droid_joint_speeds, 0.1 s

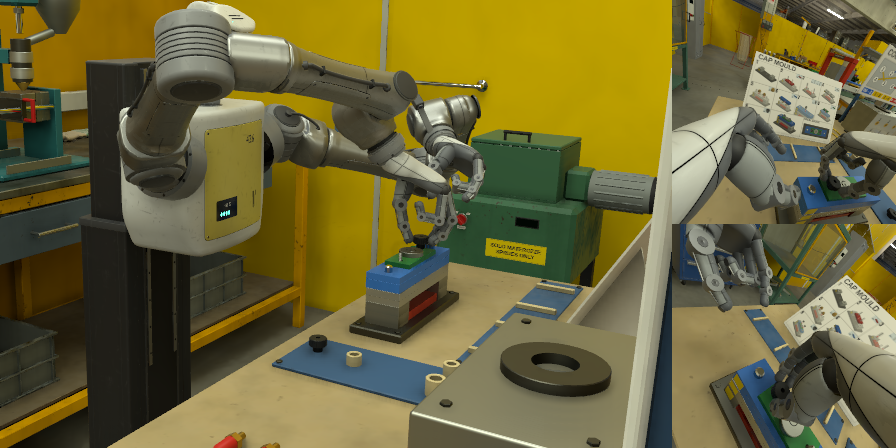R joints 114 68 -98 115 -94 52 -126, 552 -111 131, 0 0 -100, 92 39 0, 23, tips 15 31 134, 25 70 135, 7 70 135, -11 43 71. L joints 55 51 -26 118 -113 63 -94, 561 18 180, -1 -81 -58, -100 2 0, 30, tips 13 -18 134, 16 -83 135, 7 -47 80, -11 -43 71. Torso joints 567. Base. Camera 963 -1408 484, -39 89 -24, 91 41 3

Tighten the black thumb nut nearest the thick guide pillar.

[0.00, 0.00, 0.00, 0.00, 0.00, 0.00, 0.00, 0.80, -0.007, 0.007, -0.014, 0.000, 0.015, -0.004, 0.000, 0.015, -0.009, 0.000, 0.000, 0.000, 0.00, 0.00, 0.00, 0.00, 0.00, 0.00, 0.00, 0.71, 0.000, 0.000, 0.000, 0.000, 0.000, 0.000, 0.000, 0.000, 0.000, 0.000, 0.000, 0.000, 0.000, 0.000, 0.000, 0.00]
